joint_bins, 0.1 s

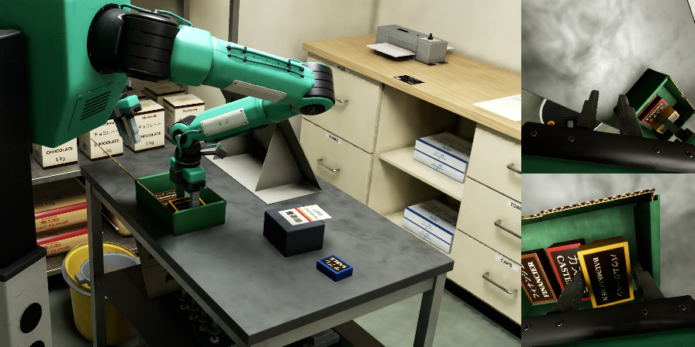R joints 70 35 -118 112 -123 62 120, 408 -144 887, 0 0 -100, -52 -86 0, 63. L joints 76 41 -108 100 -94 46 58, 543 124 967, 1 -37 -93, 1 -93 38, 26. Torso joints 842. Base. Camera -1038 -996 1763, 83 37 -42, 43 -90 6

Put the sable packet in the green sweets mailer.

134 131 130 135 133 133 128 147 128 128 128 128 128 128 128 61 128 128 128 128
